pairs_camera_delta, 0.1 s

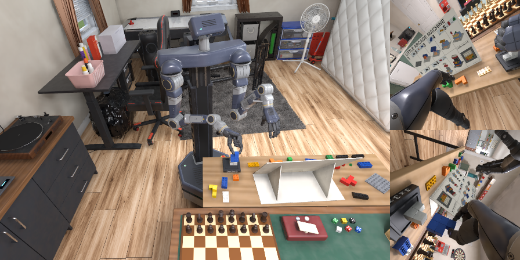R 228 121 1223, 1 88 -47, 100 -5 -7, 7, tips 16 32 124, 16 64 125, 6 45 63, -10 43 56, -22 42 51. L 425 0 1310, 5 77 64, -23 -61 76, 96, tips 15 12 123, 21 -106 124, 4 -106 125, -13 -107 122, -28 -104 102. Base. Camera 1021, -5 -77 -64

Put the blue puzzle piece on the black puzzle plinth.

R: position x=+0 y=+3 z=+4 rotation rx=-2.6 ry=-1.7 rz=+0.7 grip=-7 thumb thumb_x=+0 thumb_y=+9 thumb_z=-2 index index_x=+2 index_y=-10 index_z=-3 ring ring_x=+0 ring_y=+0 ring_z=+0 little little_x=+0 little_y=+0 little_z=+0 | L: position x=+0 y=+0 z=+0 | base forward=+0 left=+0 turn_left=+0.0
